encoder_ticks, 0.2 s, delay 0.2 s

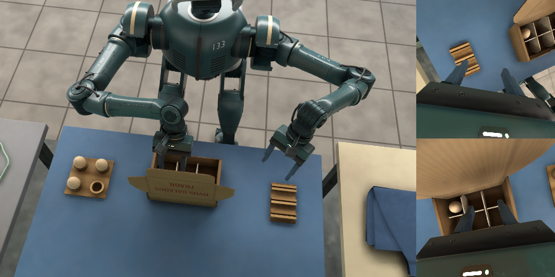R joints 91 20 -74 101 -114 101 78, 504 -36 106, 46 -1 -89, -4 -100 0, 53. L joints 100 64 -74 105 -82 88 8, 480 272 160, 33 -25 -91, -58 -82 1, 75. Torso joints 243. Base. Camera 959 85 1189, -47 -2 -88, -11 99 4
3084,2275,1201,3200,754,3194,2932,53,3184,2780,1208,3246,1120,3055,2142,75,243,0,0,2048

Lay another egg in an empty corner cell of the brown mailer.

3060,2466,1246,3322,808,3200,2878,53,3184,2780,1208,3246,1119,3055,2142,75,243,0,0,2048
